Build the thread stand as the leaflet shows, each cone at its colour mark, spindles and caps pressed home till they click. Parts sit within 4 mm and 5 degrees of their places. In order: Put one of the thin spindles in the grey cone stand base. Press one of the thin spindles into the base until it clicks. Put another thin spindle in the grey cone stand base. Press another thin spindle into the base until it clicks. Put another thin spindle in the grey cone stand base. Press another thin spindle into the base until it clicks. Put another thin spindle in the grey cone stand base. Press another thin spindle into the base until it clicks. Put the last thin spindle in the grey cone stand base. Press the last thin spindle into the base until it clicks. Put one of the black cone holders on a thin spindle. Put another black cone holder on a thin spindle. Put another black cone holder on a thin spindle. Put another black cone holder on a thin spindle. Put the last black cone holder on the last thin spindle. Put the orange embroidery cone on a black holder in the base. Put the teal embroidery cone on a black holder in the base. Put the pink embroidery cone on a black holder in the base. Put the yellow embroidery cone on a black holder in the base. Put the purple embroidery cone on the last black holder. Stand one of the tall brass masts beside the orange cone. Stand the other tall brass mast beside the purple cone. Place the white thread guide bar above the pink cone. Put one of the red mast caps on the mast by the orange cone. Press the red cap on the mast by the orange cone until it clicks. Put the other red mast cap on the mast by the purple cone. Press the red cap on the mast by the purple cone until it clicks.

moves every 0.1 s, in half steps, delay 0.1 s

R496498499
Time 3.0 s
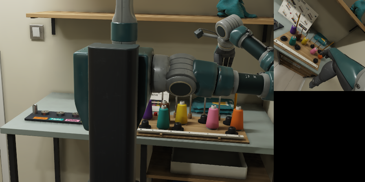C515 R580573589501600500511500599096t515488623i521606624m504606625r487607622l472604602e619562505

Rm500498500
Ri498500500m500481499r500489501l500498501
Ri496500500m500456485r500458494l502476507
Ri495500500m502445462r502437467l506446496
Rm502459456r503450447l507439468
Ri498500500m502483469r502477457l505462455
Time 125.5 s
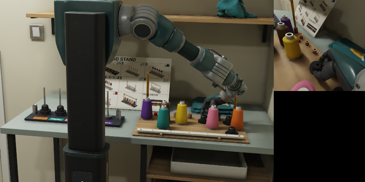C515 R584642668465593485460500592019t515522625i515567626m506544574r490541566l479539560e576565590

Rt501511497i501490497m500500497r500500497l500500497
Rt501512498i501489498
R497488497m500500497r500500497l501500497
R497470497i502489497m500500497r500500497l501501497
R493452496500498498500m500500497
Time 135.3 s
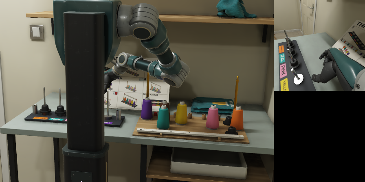C515 R455619689464591478447500585041t515508625i515585625m506544574r490540566l478539560e542577620

R572490466500538500500
R573490462500540500500
R574490457500540498500
R574492455500538498500
R576490455498538500500
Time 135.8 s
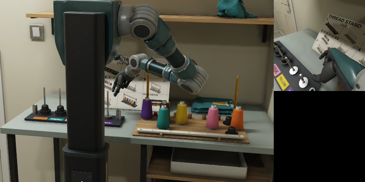C515 R473616682459591491477499597041t515508625i515585625m506544574r490540566l478539560e558579601

R576490455498538500500
R577490455500538500500
R578492456500538498500
R581492460500538498500
R582490464500538500500
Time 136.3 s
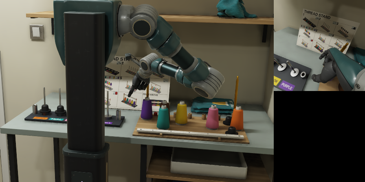C515 R496613670458590507515499599041t515508625i515585625m506544574r490540566l478539560e569577581

R584490463500538500500e539458439
R584492465498538499500
R587492467498538499500
R589494468500538500500
R591494468500538500500
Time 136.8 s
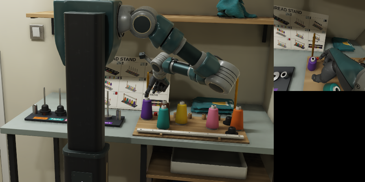C515 R519611661463591520549500587041t515508625i515585625m506544574r490540566l478539560e578567565

R593494467500538498500
R593494469500538498500e531424466
R595496469500538498500e531414474
R597498468500540498500e529406485
R597500468500540498500
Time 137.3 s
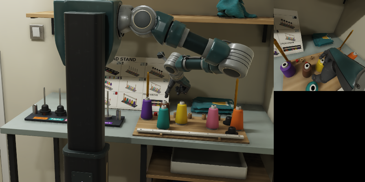C515 R545609653472591532576500566041t515508625i515585625m506544574r490540566l478539560e586549554

R586500473500534500500e528370539
R569502477500528500500e520352575
R563504481498528500500e507378570
R576506475498532499500e498416544
R589508466498538499500e497452511
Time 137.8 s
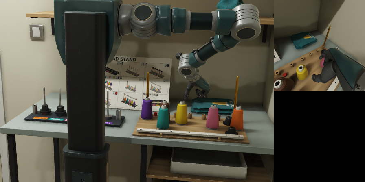C515 R567610646483591538591500541041t515508625i515585625m506544574r490540566l478539560e591517564

R588512462498540499500
R583514461498540499500
R577520463498538499500
R572526464498538499500
R565532464496538501500
